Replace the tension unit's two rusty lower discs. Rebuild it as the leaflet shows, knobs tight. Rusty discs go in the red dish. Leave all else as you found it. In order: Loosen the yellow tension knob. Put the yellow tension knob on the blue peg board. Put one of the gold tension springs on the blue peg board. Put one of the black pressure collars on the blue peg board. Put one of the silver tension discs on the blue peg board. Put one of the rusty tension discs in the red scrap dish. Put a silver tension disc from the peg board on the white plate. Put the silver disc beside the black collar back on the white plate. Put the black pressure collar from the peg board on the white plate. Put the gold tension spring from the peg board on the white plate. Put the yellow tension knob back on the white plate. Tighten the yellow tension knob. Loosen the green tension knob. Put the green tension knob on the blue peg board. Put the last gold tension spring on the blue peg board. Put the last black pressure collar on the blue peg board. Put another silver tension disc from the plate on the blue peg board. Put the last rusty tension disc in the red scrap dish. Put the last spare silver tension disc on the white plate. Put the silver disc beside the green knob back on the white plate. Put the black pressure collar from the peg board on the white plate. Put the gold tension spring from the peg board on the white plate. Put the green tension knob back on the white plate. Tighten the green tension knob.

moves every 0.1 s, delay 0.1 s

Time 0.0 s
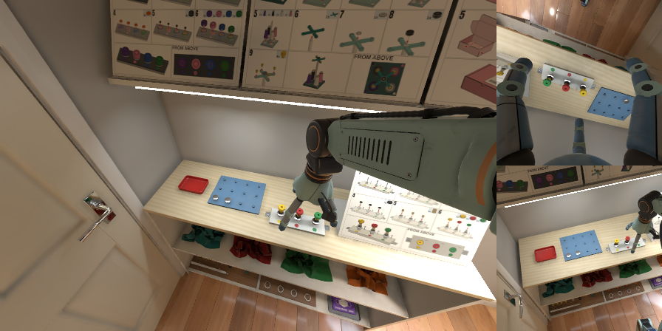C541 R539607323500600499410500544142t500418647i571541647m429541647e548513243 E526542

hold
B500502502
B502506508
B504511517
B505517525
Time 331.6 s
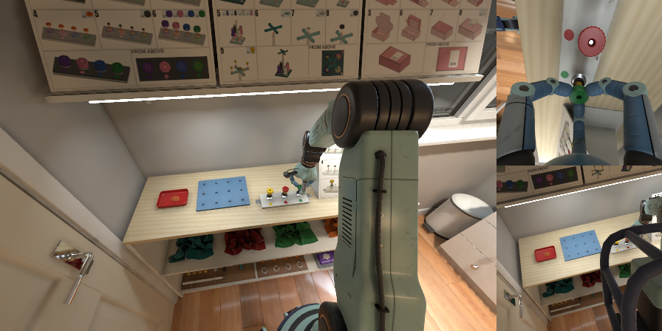C541 R559648380500600499531501595022t500480632i517509632m484509632e547529315 E475542

R499499500500552500500
R500499500500553500500
R500499500500552500500
R499500500500553500500
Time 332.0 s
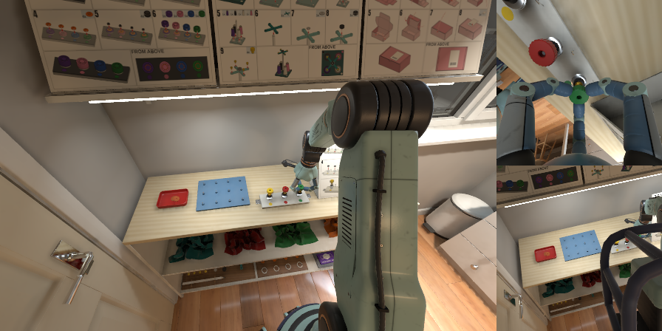C541 R559648380500600499588501547022t500480632i517509632m484509632e547529316 E475542

R499500500500552500500
R500499500500551500500
R500499501500552500500
R500499501500552499500m507494496
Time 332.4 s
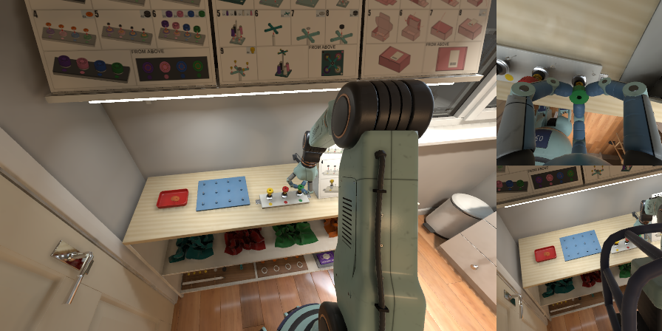C541 R559648380499600499596500471022t500481631i516509632m484509632e547529316 E475542

R500499501500551499500
R499500501500552500500
R500500500500553500500
R500499500500548500500
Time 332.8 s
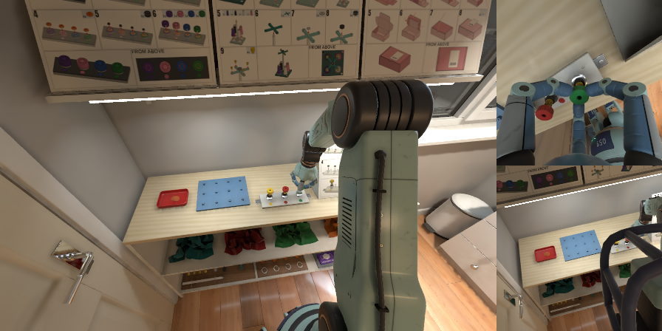C541 R559648380500600499546500411022t500481631i516509632m483509632e547529316 E475542

R500500501500530500500
Rm507495495
hold
R500499501500500500500
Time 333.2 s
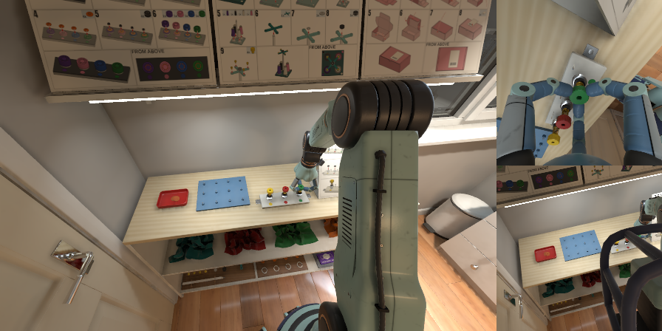C541 R559648380500600500502500400022t500481631i516509632m483509632e548529316 E475542

hold
Rt500503498i494497496m506496496
Rt500501499i498499499m502498499
Rt500499500i501500500m499500500
R500500500t500497500i502501500m497501500
R500500500t500496500i503502500m497501500
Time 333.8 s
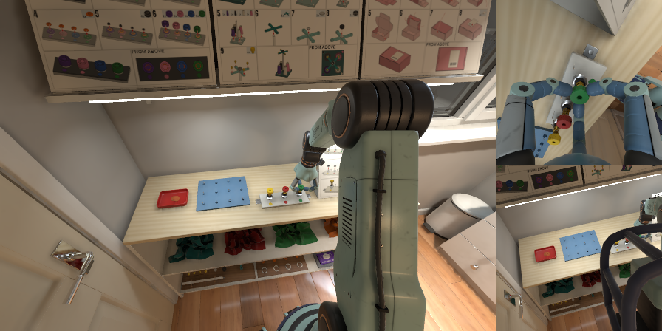C541 R559648380500600500502500400025t500480632i518510632m482510633e548529316 E475542

hold
Rm498501500
Ri501501500m499501500
R500500500500496500500t500499501m499501500
R500500500500477500500
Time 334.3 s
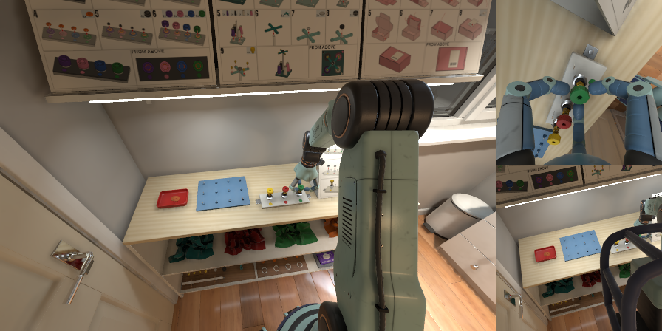C541 R559648380500600500502500400031t500476631i520512632m479511632e547529315 E475542

R500500500500457500500m500501500
R500499500500448500500
R500499500500445500500
R500499500500444500500
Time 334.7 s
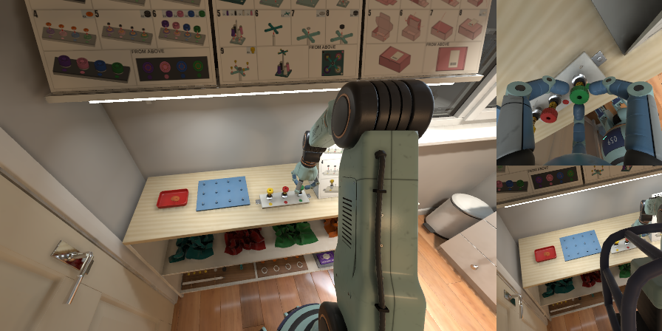C541 R559648380500600499552500415033t500475632i521512632m479512633e547529315 E475542

R500500500500445500500
R500500500500446500500
R500499500500445500500
R500499500500445500500
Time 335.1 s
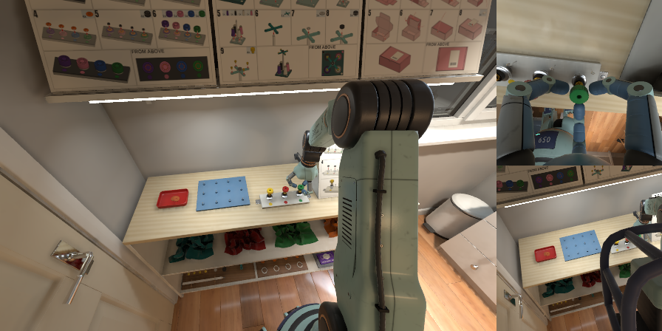C541 R559648380500600499598500482033t500475632i521512632m479512633e547529315 E475542

R500500500500446500500
R500500500500445500500
R500500500500446500500
R500500500500445500500
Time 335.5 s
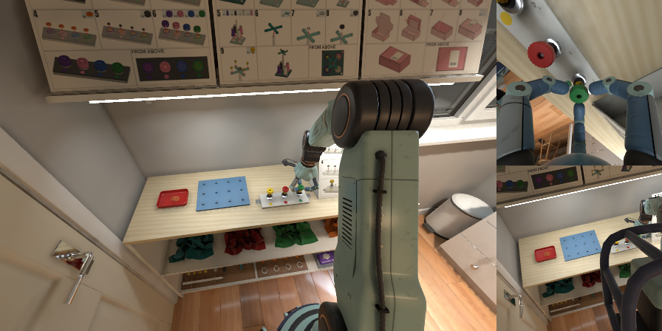C541 R559648380500600500574500567033t500475632i521512632m479512633e547529315 E475542

R500500500500444500500
R500500500500444500500
R500500500500446500500
R500500500500446500500
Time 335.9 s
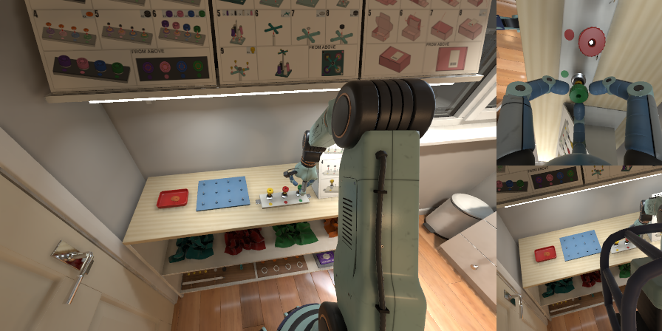C541 R559648380500600500510500599033t500475632i521512632m479512633e547528315 E475542

R500500499500445500500
R500500499500444499500
R500500500500445499500
R499501500500445500500
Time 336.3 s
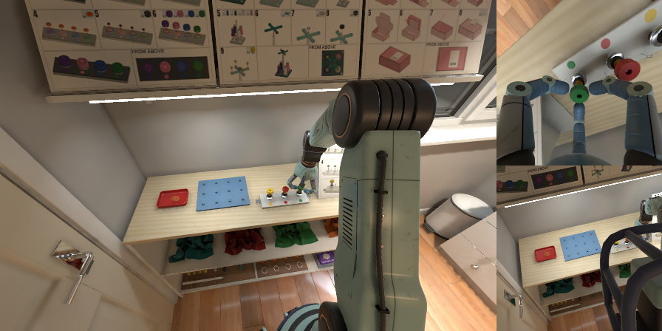C541 R559648380500600500434500575033t500475632i521512632m479512633e547528315 E475542

R500501500500446500500
R500500500500445500500
R500500500500446499500
R500500500500446499500
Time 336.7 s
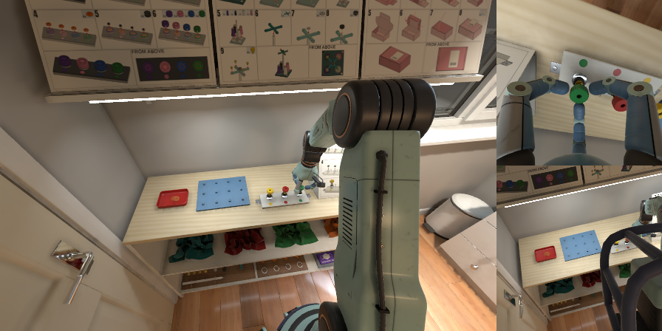C541 R559648380500600500400500502033t500475632i521512632m479512633e547528315 E475542

R500500500500444500500
R500500500500445500500
R500500500500449500500
R500500500500468500500
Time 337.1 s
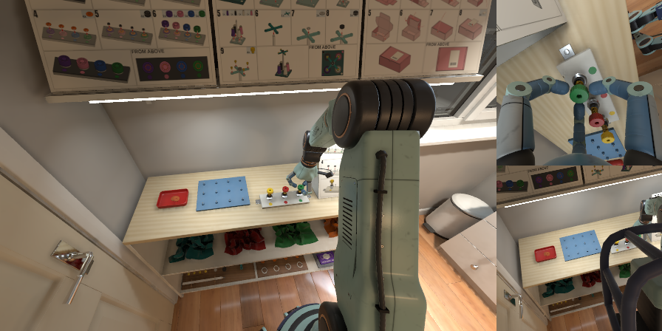C541 R559648380500600500438500422033t500475632i521512632m479512633e547529315 E475542

hold
hold
hold
Rt500505500i496497500m504498500
hold
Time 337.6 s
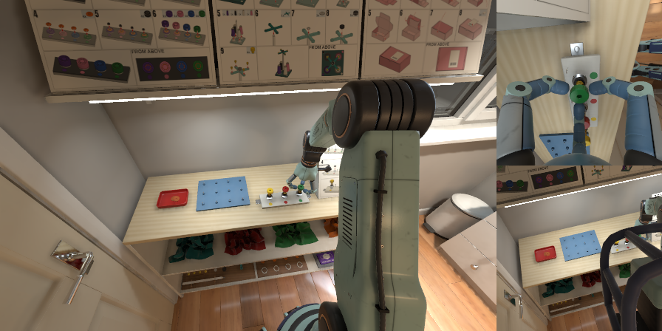C541 R559648380500600500453500412033t500475632i521512632m479512633e547529315 E475542

Rt500505500i496497500m504498500
Rt500503500i498499500m504497500
Rt500500499i498499499m502499499
Rt500503497i492496495m507496495
R500500500t500506496i490494493m509495493
hold
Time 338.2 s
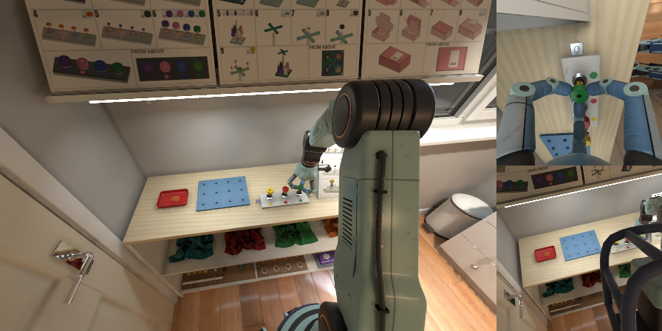C541 R559648380500600500453500412023t500480632i517510632m483510632e547529315 E475542

R500499500500512500500t500505497i492495495
R500499500500534500500
R500499500500549500500t500505497i491495495
R500499500500554500500m508494495
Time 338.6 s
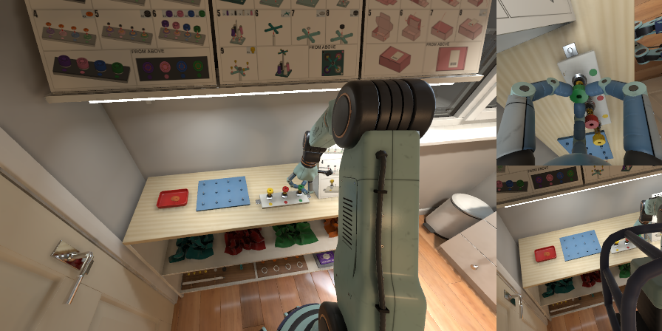C541 R559648380500600500421500439022t500481631i517509632m484510632e547528315 E475542

R500499500500555500500t500506496i489495493m509494494
R500499500500555500500t500507496i488494492m510493493
R500499500500555500500i487494491m511493492
R500499500500556501500
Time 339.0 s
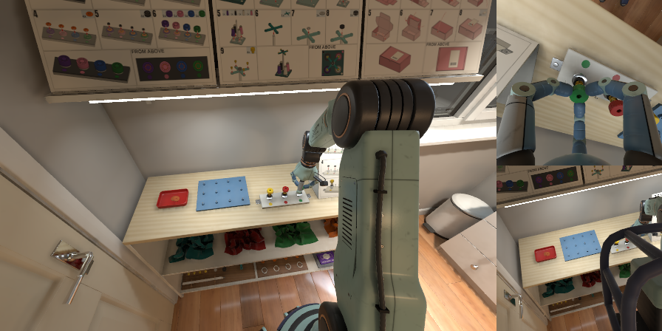C541 R559648380500600500400500507021t500481632i517508632m484510632e547528315 E475542

R500499500500554501500
R500499500500554500500
R500499500500554500500
R500499500500556500500
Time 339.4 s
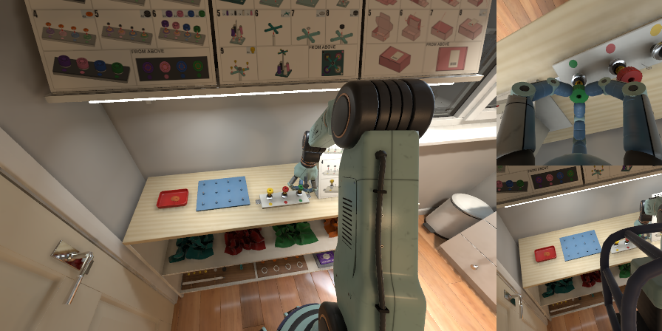C541 R559648380500600500446500584021t500481632i517508632m484510631e547529315 E475542

R500499500500555500500
R500499500500554500500
R500499500500555500500
R500499500501555500500
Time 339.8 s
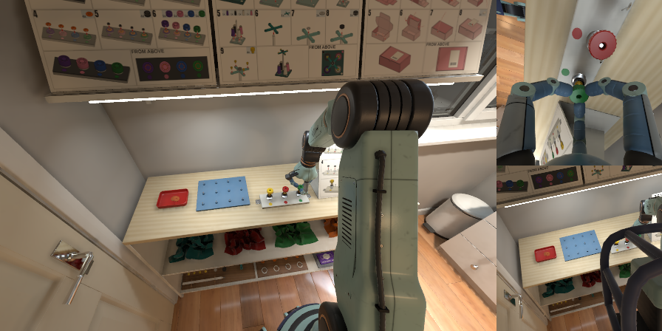C541 R559648380501600499515501599021t500481632i517508632m484510631e547529315 E475542

R500499500501555500500
R499499500500556500500m510492493
R499499500500555501500
R499499500501554500500
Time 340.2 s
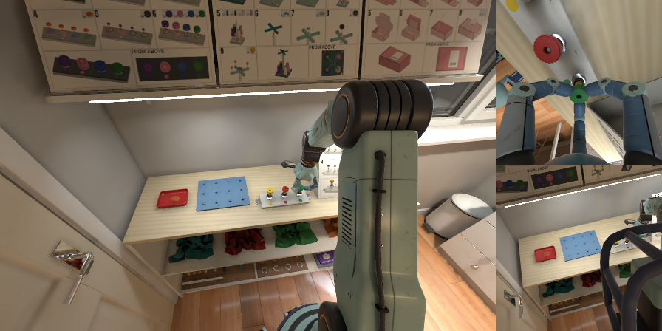C541 R559648380500600499583500555021t500481632i516508632m484510632e547529315 E475542

R499499500500554500500
R499500500500556500500i488496493m509492494
R500500500500555500500i487495492m510491493
R499499500500555500500
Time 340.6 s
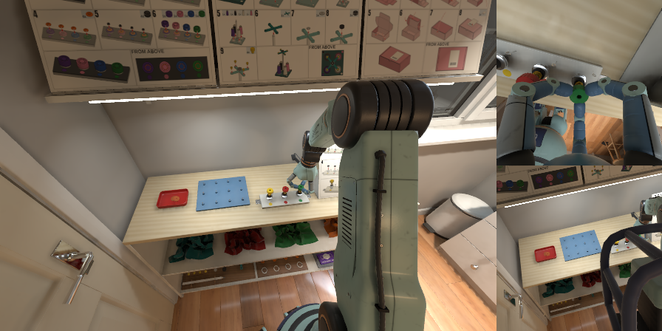C541 R559648380500600499597500477021t500481631i517508632m484510632e547529315 E475542

R499499500500556500500
R500500501500555500500i487497492m508492493
R500500501500556500500i486497492m509490493
R500500501500556500500
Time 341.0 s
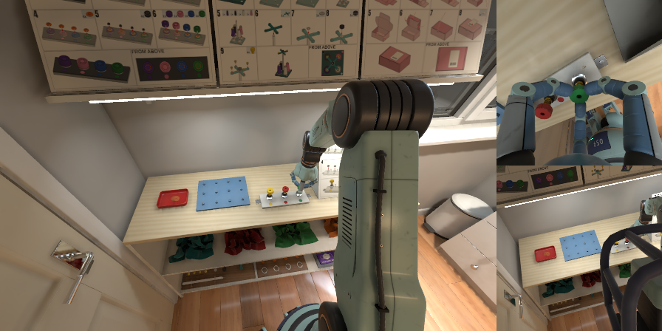C541 R559648380500600499540500408021t500481632i518506632m486511632e548529316 E475542

R500500500500543500500m508488492
R500500500500521500500i484499491
hold
Rt500508495i483502491m507485491
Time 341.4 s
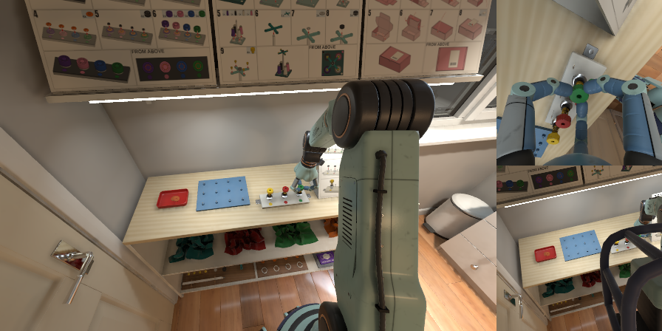C541 R559648380500600500502500400022t500481632i519505632m486513632e547529315 E475542

hold
Rt500504498i492499496m505494496
R500499500t500499500i500499500m501500500
Rt500498500i502501500m498501500
R500498500t500496500i504503500m496502500
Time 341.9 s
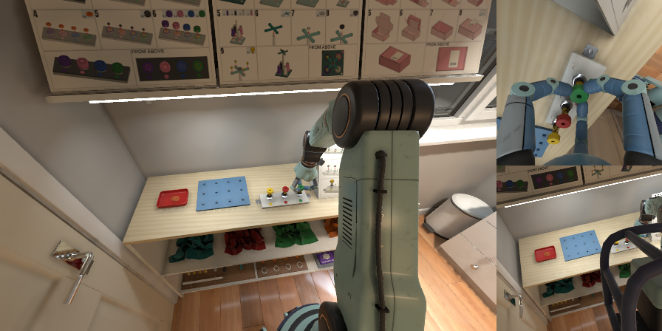C541 R559648380500600499502499400023t500480632i519504632m487514632e548529315 E475542

Rt500490501i509508500m489504500
R500498500t500487505i518514512m479509512
R500497500t500477513i521516513m475510513
R500493500t500478513i517514511m480508511
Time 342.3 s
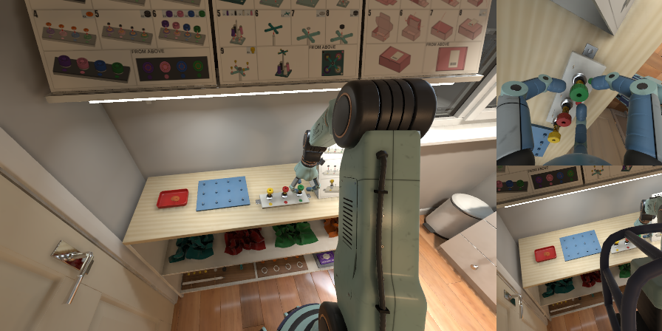C541 R559647380500600500502500400053t500468636i532515639m471520639e547528315 E475542

R500486500t500484508i510509505m488505505
R500478500m494502502
R499473498
R497471494t500498500
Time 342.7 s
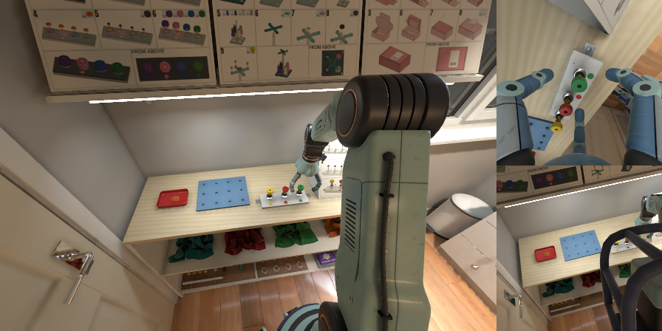C541 R559640380500600500502500400089t500448647i546526647m455527647e547526312 E475542

R493471487t500499500
R489474479
R485477472
R484479469
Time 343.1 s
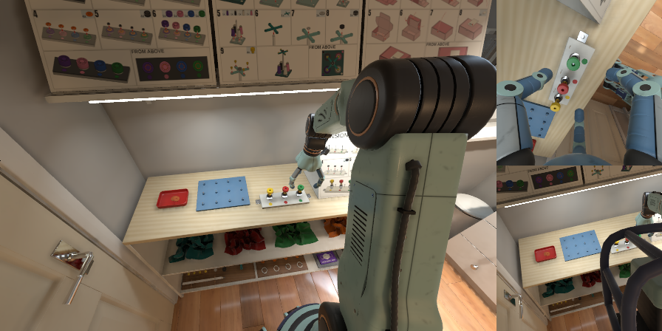C541 R554627371500600500502500400090t500447647i546526647m454526647e544517299 E475542

R485480470
R486481471
R488484474499499501500
R493490483
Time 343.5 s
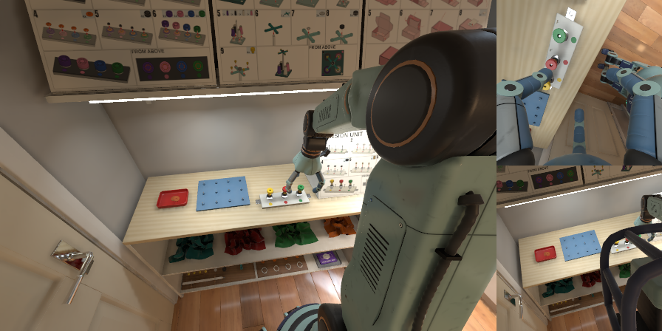C541 R548619359499600500502500400090t500447647i546526647m454526647e542511284 E475542

R497496493
hold
R500500501500500501500
hold
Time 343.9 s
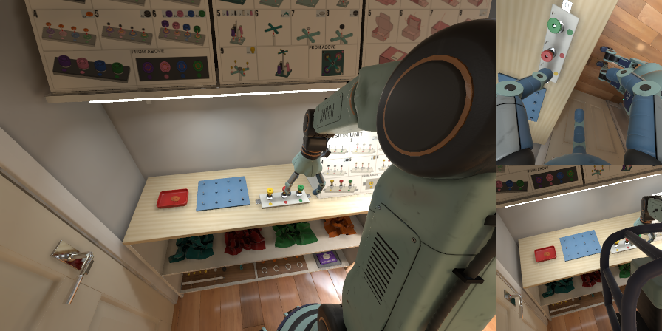C541 R547618357499600500503500400090t500447647i546526647m454526647e541511282 E475542

hold
hold
hold
hold
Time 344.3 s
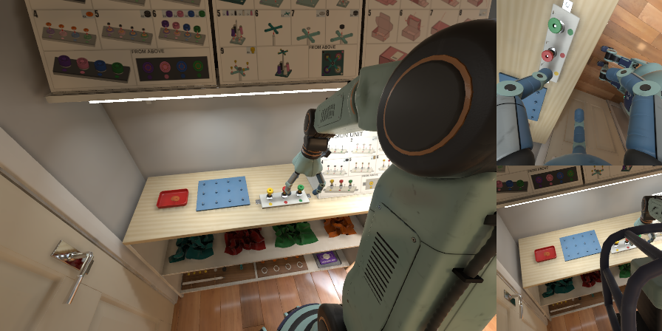C541 R547618357498600500503500400090t500447647i546526647m454526647e541511282 E475542

hold
hold
hold
hold
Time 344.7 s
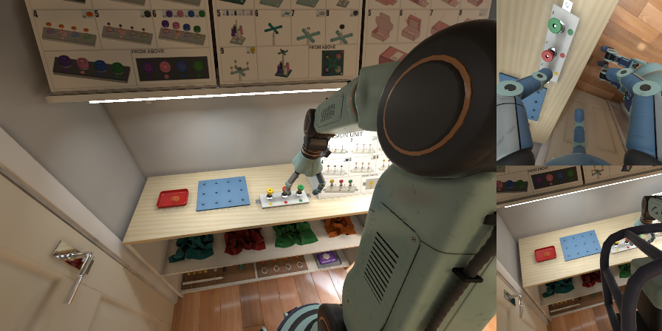C541 R547618357498600500503500400090t500447647i546526647m454526647e541511282 E475542

done
